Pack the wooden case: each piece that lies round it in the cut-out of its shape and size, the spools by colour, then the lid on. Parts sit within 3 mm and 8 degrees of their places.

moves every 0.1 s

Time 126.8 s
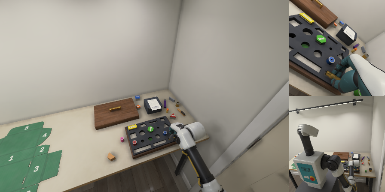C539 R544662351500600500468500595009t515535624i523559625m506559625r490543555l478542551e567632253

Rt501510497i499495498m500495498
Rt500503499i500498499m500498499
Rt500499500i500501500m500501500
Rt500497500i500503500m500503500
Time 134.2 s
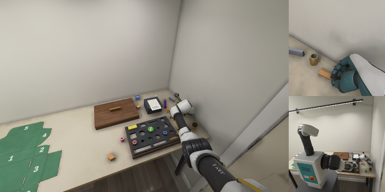C539 R575669409484594531589500546009t515536624i524559625m506560625r490540560l479540554e549612303

Rt501512496r500501497l500501498
R499491498
R499479498500499500500
R496467494499496499500r499501498l500501498
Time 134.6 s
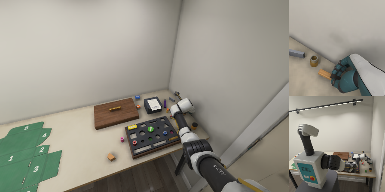C539 R575664409484594530588500547009t515536624i524559625m506560625r490541558l479541552e549612302

R490461486499492498500
R484464479498488498500
R480474473497484498500
R478484471497481498500
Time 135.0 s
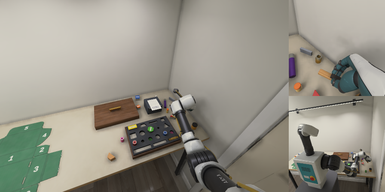C539 R569653400482595524579499562009t515536624i524559625m506560625r490542556l478542551e553619294

R477493470497480498500
R477497470498481498500
R477499470498481499500
R477498470498481499500
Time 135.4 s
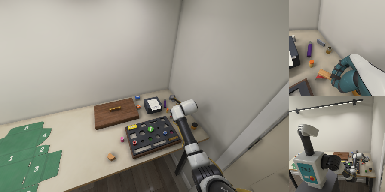C539 R559652388479596516559499581009t515536624i524559625m506560625r490542556l478542551e556625283

R477497470498480500500
R477498470498481500500
R478499470498481501500
R477499470498481501500
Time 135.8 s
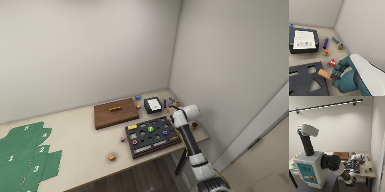C539 R550652376476597508536502593009t515536624i524559625m506560625r490542556l478542551e560629274

R477498470498480501500
R477498470498481502500
R478498471499481502500
R477499471499481503500
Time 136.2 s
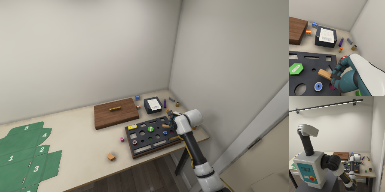C539 R541652364473596499510504599009t515536624i524559625m506560625r490542556l478542551e563631266

R477499471499481503500
R477499471499481504500
R477499470499481504500
R478500471499482504500
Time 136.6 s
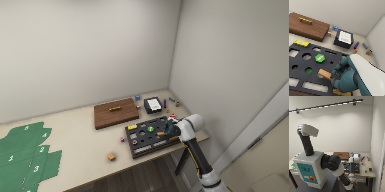C539 R533652354470595491486505599009t515536624i524559625m506560625r490542556l478542551e567631260

R479504473499483504500
R482511478500486504500
R489517487500492503500
R496518495
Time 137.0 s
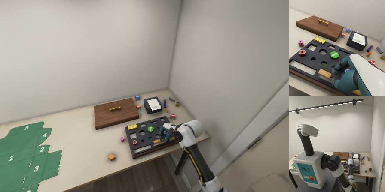C539 R526656345468594485468504595009t515536624i524559625m506560625r490542556l478542551e567632254

R499511499
R499503501500500500500
hold
R499499500t500511496m500493497r500501500
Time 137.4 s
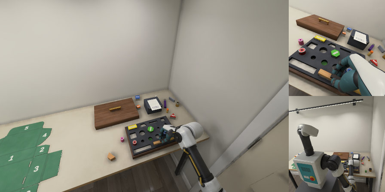C539 R526659345468593485467504594009t515536624i524559625m506560625r490542556l478542551e566632254

hold
hold
hold
R499499501
hold
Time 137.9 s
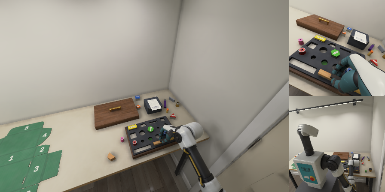C539 R526659345468593485467504594009t515535624i524558625m506560625r490543556l478542551e566632254

hold
R498499500
hold
hold
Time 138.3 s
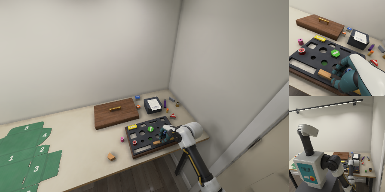C539 R526659345468593485467504594009t515535624i524558625m506560625r490543556l478542551e566632254

R499499499501501496500
R498499499502502492500
R496499499502502493500
R497501499501501496500
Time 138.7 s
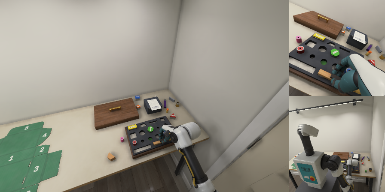C539 R526659345474596487470505595009t515535624i524558625m506560625r490543556l478542551e560634253

R499503500
R500504500
R500503500
R499502499
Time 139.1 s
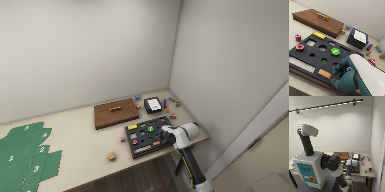C539 R526661345475596487470505595009t515535624i524558625m506560625r490543556l478542551e559634252

hold
R499500499t500510497i499495498
Rt500504499i500498499m500497499
Rt500499500i500501500m500501500
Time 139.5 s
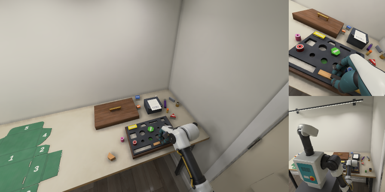C539 R526662345475596488470505595009t515535624i523558625m506560625r490543556l478542551e559634252

Rt500497500i500503500m500503500
Ri500503500
hold
Rt500499500r500499502l500499502
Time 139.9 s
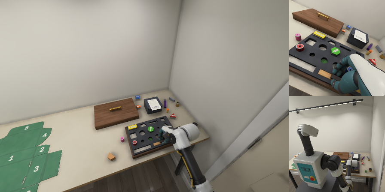C539 R526662345475596487470505595015t515532624i524561625m506563625r490543556l478542551e559634252

R498499500t500499500i500501500r500497504l500499503
Rr500498506l501497504
Rr500499504l501499505
hold
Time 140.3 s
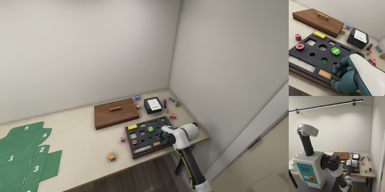C539 R526662345475596487470505595016t515532624i524562625m506563625r490540562l479539555e558635252

Rr500500502l500500503
R500495501r500500502
R501485503r500500502l500500502
R504477510501503498500t500489500i500510500m500510500r500500502
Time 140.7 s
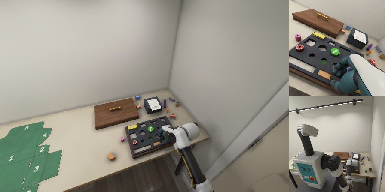C539 R526660345475596487470505595016t515532624i524562625m506563625r490540564l478539559e559634253

R511478525500507496500t500486500i500514500m500514500r500500502
R517484537500511494500m500511500
R521491545500513492500
R522496547501513492500
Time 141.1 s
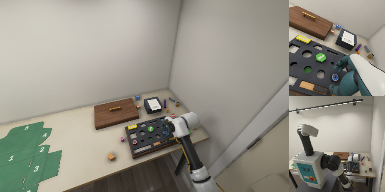C539 R533653358481598491483506598043t514518624i524576625m506576625r490540566l478540559e558632265

R522499547501513492500
R523499547501514492500
R522499546502514493500
R522498547503514493500
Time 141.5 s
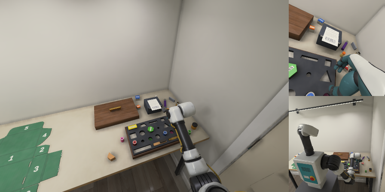C539 R543653377489599494502506600044t514518624i524576625m506576625r490540566l478540559e553628280

R522499546503514493500
R521501545503514493500
R519506540503512493500
R514512530503509494500
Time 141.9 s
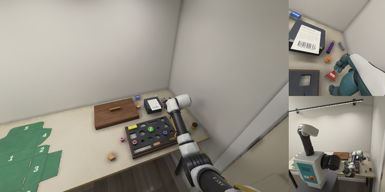C539 R552655395497600498521502598044t514518624i524576625m506576625r490540566l478540559e548620293

R507517516502505497500
R502517504
hold
R499502498
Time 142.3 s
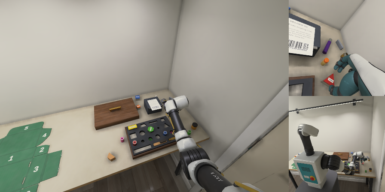C539 R555661400500600500525500597044t514518624i524576625m506576625r490540566l478540559e546618296

hold
hold
hold
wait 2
R500497498
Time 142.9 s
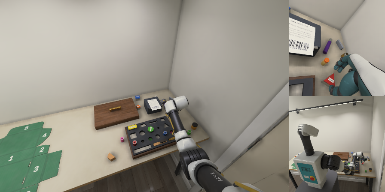C539 R554661400500600500525500597044t514518624i524576625m506576625r490540566l478540559e546618296

hold
hold
hold
R499505499500501500500
R499511499
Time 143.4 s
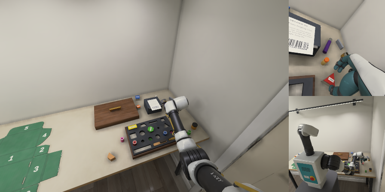C539 R555662400500600500526500597044t514518624i524576625m506576625r490540566l478540559e546618296

R498515498
R499513498
R499508499
hold
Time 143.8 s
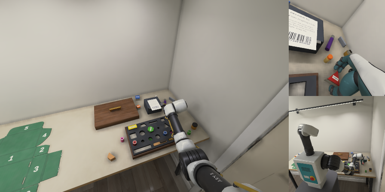C539 R554667400500600500526500597044t514518624i524576625m506576625r490540566l478540559e545619296

hold
Rt501505500i500496500m500495500
hold
Rt500505500i500496500m500495500
Rt500504500i500496500m500495500
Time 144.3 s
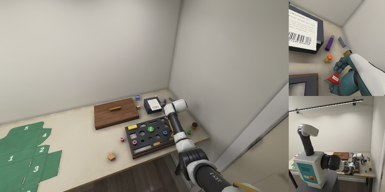C539 R554667400500600500526500597035t515522624i524572625m506571625r490540566l478540559e545619296

Rt500503500m500495500
Rt500503500i500496500m500495500
Rt500504500i500497500m500495500
Ri500496500m500495500
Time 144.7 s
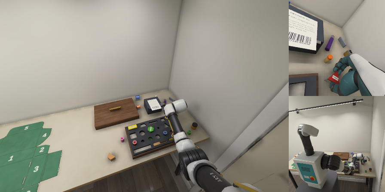C539 R554667400500600500526500597028t515525624i524569625m506566625r490540566l478540559e545619296

Rt500499500i500496500m500501500
Ri500496500m500501500
Ri500495500
Ri500495500
Ri500495500
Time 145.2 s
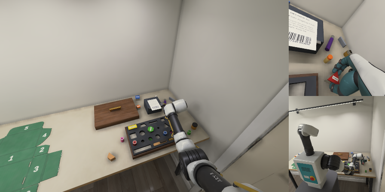C539 R554667400500600500526500597027t515523624i524564626m506566626r490540566l478540559e545619296

Ri499494500
Ri499493500
Ri499493499
Ri500491499
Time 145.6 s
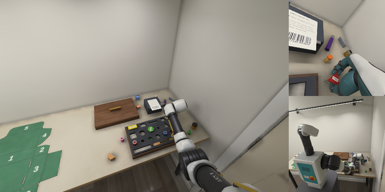C539 R554667400500600500526500597026t515522625i524560627m506566626r490540566l478540559e545619296

Ri499491499
Rt501505499i499497498m500498499
Rt501510498i498496497m500496498r500500499l501500499
Rt502516497i498495497m500494498r500500497l501500497
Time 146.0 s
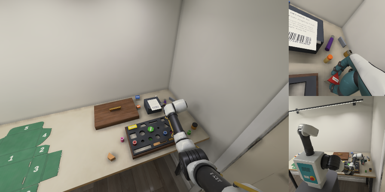C539 R554667400500600500526500597024t515523624i524557626m506565625r490540566l479540559e545619296

Rt502514498
Rt501511498m500496499r500500497l501500497
Rt501509498m500495498r500500497
Rl500500498
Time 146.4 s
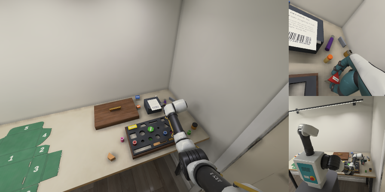C539 R554667400500600500526500597023t514524624i524557626m506565625r490540562l479540556e545619296

Rt502510498r500500497l500500498
hold
Rr500501497l500501498
R499492498
R499482498
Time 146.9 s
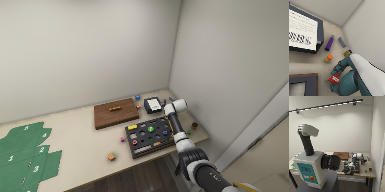C539 R554667400500600500526500597023t514524624i524557626m506565625r490540558l479541553e545619296

R497470495500497499500r500501499l500501498
R492461488500492499500
R486462481500487500500
R482473475499484500500t502512498r499501499
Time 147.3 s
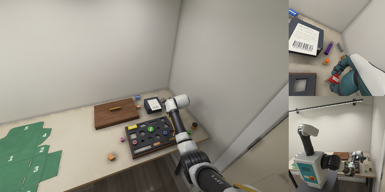C539 R552654396501600500517500599023t514524624i524557626m506565625r490541557l478541551e548621293

R480485473499482500500t502513497i498493497m500494498
R479493473499482500500t502514497i498492497r500501499
R479496473499482501500r500501499
R480498473499482501500
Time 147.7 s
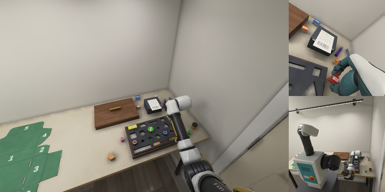C539 R544650386501600499492501600022t514524624i524557626m506565625r490542556l478542551e549625286

R481502474500482500500
R482507476500484500500
R487513482500488500500t502512497i498493498
R493517491t502510498i499494498m500496499
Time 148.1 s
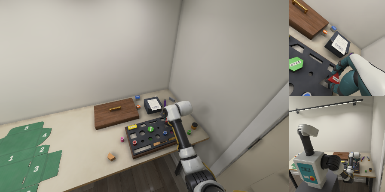C539 R537653377501600499471501596022t514524624i524557626m506565625r490543556l478542551e550629279

R498515497
R499507499499500501500
Rm500495498
R500498499500500500500
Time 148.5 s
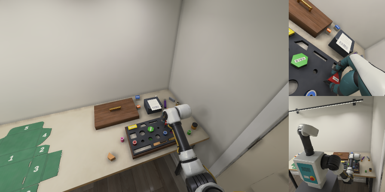C539 R537658376500600499469501595022t514524624i525557626m506565625r490543556l478542551e550629278

hold
hold
R499499500
R500500500
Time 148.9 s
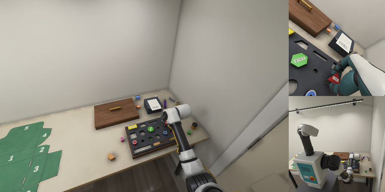C539 R537658376501600499469501595022t515524624i525557626m506565625r490543556l478542551e550629278

R500501500
R500501499
R499502499
R499502499
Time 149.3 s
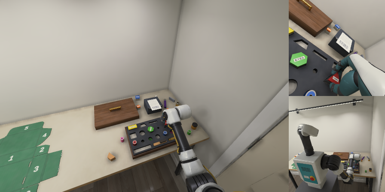C539 R537659377501600499469501595022t515524624i525557626m506565625r490543556l478542551e550629278

R499502499
R499501499
R499500499
hold
hold
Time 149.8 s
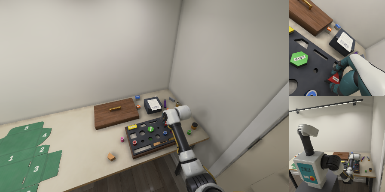C539 R537660377501600499469501595022t515524624i525557626m506565625r490543556l478542551e550629277

R499502499
R499506499t502508498i498495498m500497499
Rt501503500i499498500m500499500
R500501499t500499500i500501500m500501500
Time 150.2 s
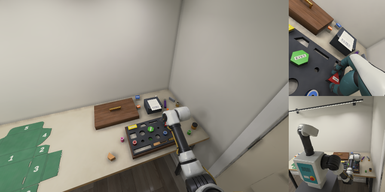C539 R537662376501600499469501595024t515523625i525558626m506565625r490543556l478542551e550630277

Rt500497500i500503500m500503500
Rt500495500i500505500m500505500
R499498499t500495500i500515499m500508500r500500503l500499504
Rt500499500i499514499m500506500r500499504l500499503
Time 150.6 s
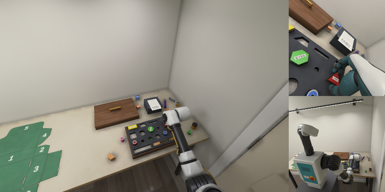C539 R537662377501600499469501595037t514518625i525568626m506572625r490542558l478541553e550630277

Rt500503500i499508499m500501500r500498507l501498505
Rr500499504l500500503
Ri500499500r500501504l500500503
Rr500500502l500500502
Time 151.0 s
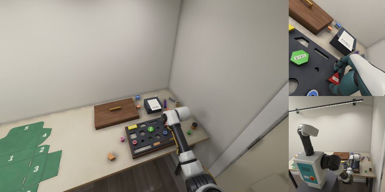C539 R537662377501600499469501595036t515521625i524572625m506572625r490542563l478540557e550630277

Rr500500502
Rl501500501
Rr500499501l501500501
R499493499r500499501
R499482499r500499501l500499501
R502470503501502500500
